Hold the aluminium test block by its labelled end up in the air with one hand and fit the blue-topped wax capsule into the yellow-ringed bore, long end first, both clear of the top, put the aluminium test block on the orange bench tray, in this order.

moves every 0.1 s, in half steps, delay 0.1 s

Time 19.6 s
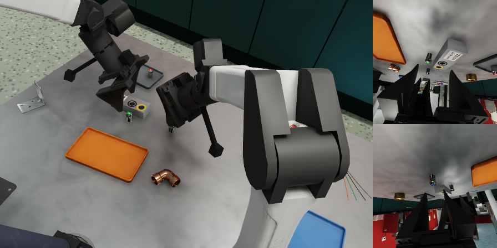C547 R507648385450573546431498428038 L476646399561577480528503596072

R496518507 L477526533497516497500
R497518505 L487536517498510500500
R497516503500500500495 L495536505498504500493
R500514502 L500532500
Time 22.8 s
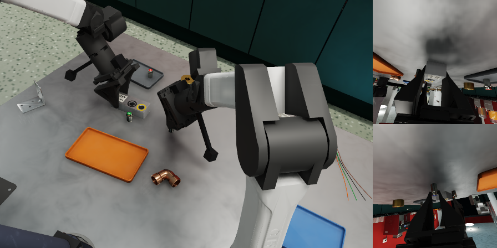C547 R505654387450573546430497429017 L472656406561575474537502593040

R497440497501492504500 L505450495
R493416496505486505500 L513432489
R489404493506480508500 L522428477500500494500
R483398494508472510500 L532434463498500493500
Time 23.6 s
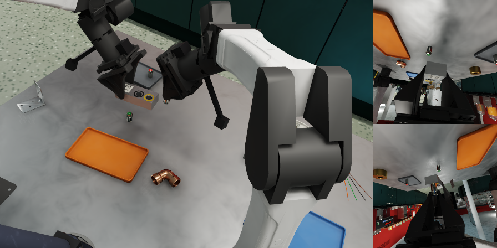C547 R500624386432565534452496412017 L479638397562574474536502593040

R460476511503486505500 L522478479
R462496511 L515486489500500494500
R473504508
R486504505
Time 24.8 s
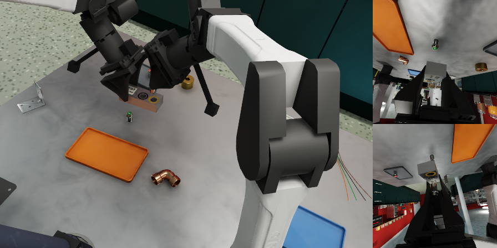C547 R493622387429563530458496409017 L480637394563573474536503593040

R495520505502500499500
R497520505
R497516503
R500514502
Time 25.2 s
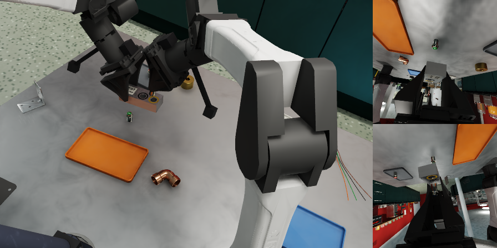C547 R493625388429563531458497409017 L480637394563573474536503593040

R500510502
hold
hold
hold
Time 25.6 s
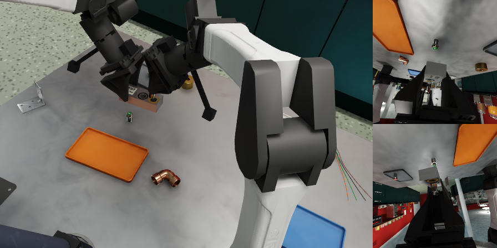C547 R493626388429563531458497409017 L480637394563573474536503593040

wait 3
R502510500
R504518501502502499500
R506516500
R508508500
R507506498499500498500 L510490500
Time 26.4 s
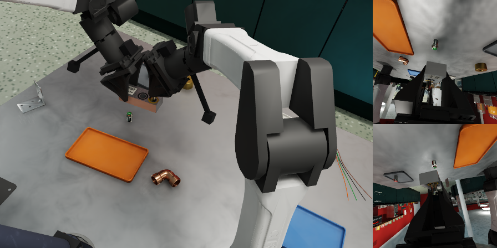C547 R493628388429563532458498409017 L480637394562574474536503593040

R509506496497500495500
R507508496496500491500
R503508497495500486500
R502514499492500482500
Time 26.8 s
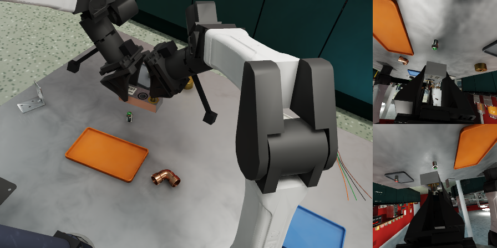C547 R494629388430565531458498409017 L480637394562574474536503593040

R500520498491500479500
R500524500492500484500
R500522500495502488500
R500518500498500493500
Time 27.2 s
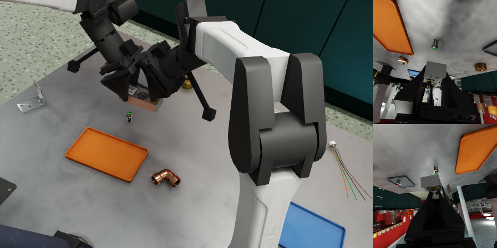C547 R493632388437573528458499409017 L480637394562574474536503593040

R502514499
R502514499
hold
hold
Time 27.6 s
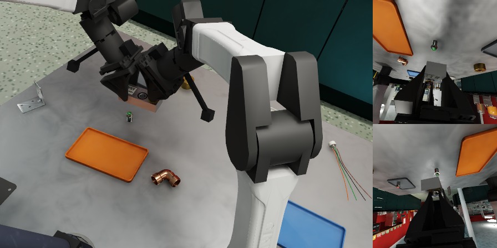C547 R493633388438573528458500409017 L480637394562574475535502594040

hold
R505508495497500495513
R503506495
R503506495
hold
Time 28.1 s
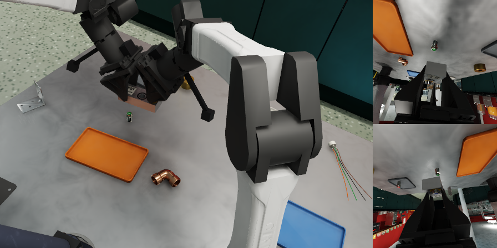C547 R493633389439573529458500409029 L480637394562574475535503593040

hold
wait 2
R517488490496504499500
R533470483495508497500
R549470475495520495500
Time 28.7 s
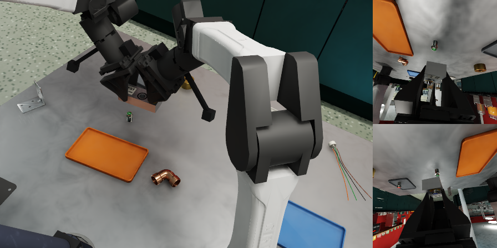C547 R495632388439574529457499410030 L480637394562574474536503593040

R566480475496530493500 L512488495
R573494473494538492500 L503490480
R572500475496540493500 L489492460
R570502476495540495500 L477496436498500493500
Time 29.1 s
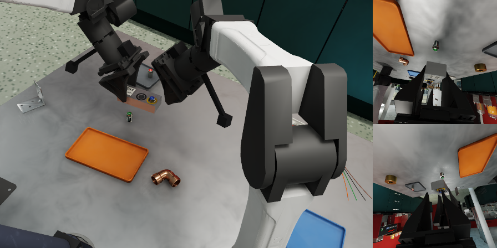C547 R506629383449578537441499420030 L479637392562574474536502593040

R567502480495536495500 L468500420499500496500
R558500483497532495500 L462504412
R545500486497526495500 L458508413501500496500
R527500490499516496500 L462518420
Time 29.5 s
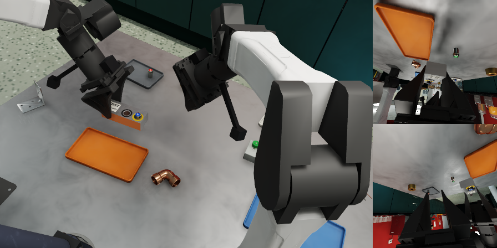C547 R518629380461580545424499435030 L471638377562574474535503594040

L471528435501498496500
R504498499 L481530452
L490526467501500496500
L498514483
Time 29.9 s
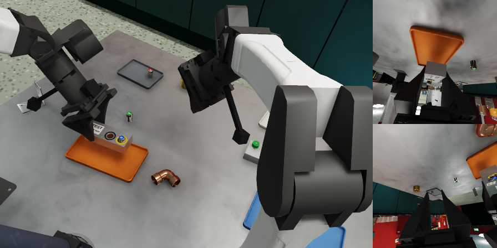C547 R520629379464581546422500438030 L464644365561575474534504594040

hold
hold
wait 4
L514506503502500492500
L516520502
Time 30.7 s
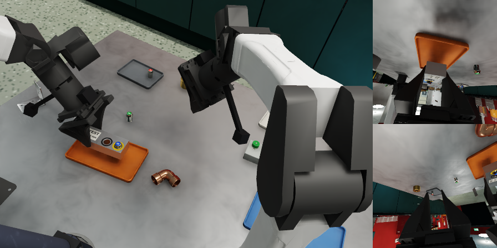C547 R520629379464581546422500438030 L463646363561575474534505594040

L516528502500502492500
L514526503500502492500
L512520501
L512514501
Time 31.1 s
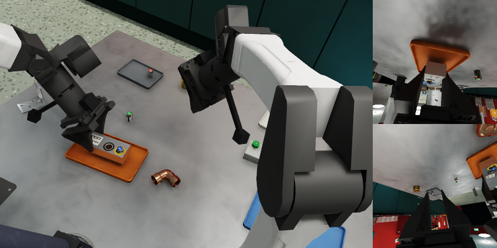C547 R520629379464581546422500438030 L464651364562574474534504594040

L510510502501502496500
L507506504502502499500
L505504505
L503504505504502499515
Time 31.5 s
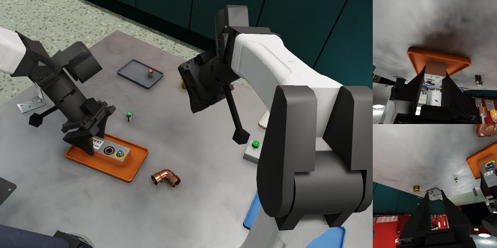C547 R520629379464581546422500438030 L464654363561575474534504594040

L503504505
hold
L505502505502500499500
hold
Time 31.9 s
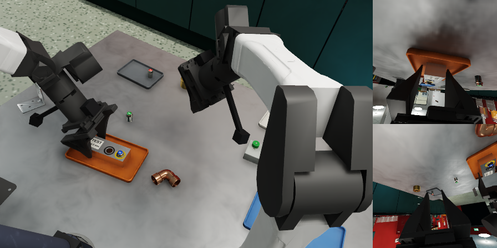C547 R520629379464581546422500438030 L464655364561575474535504594055

hold
L496474507
L487448511
L472424514
L459418517500500500520
L455426516
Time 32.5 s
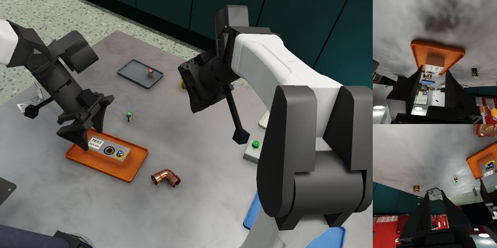C547 R520629379464581546422500438030 L461647365561575475535503594055

L459440515
L473462508
hold
hold
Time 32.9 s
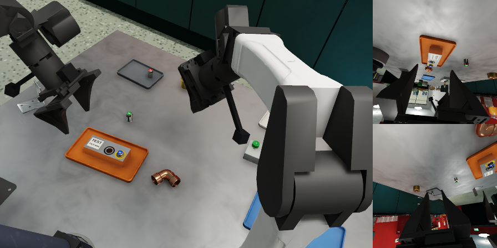C547 R520629379464581546422500438030 L454636368561575475534503594075

L500498498500502498500
hold
hold
hold
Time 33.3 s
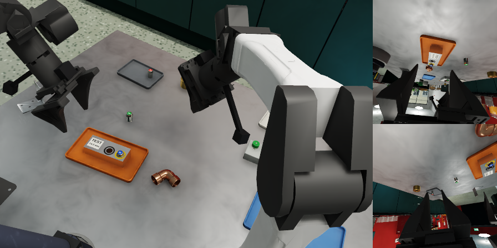C547 R520629379464581546422500438030 L454635368561575475535502594075

hold
hold
hold
hold
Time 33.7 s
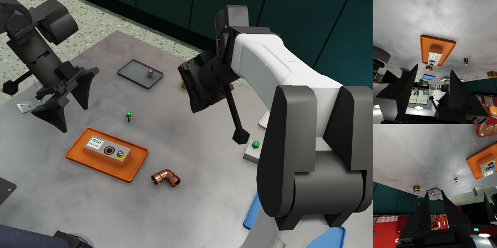C547 R520629379464581546422500438030 L454635368561575475535502594075

hold
hold
hold
hold
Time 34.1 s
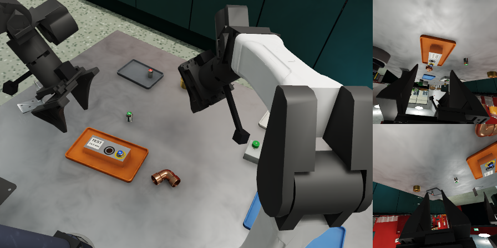C547 R520629379464581546422500438030 L454635368561575475535502594075

done
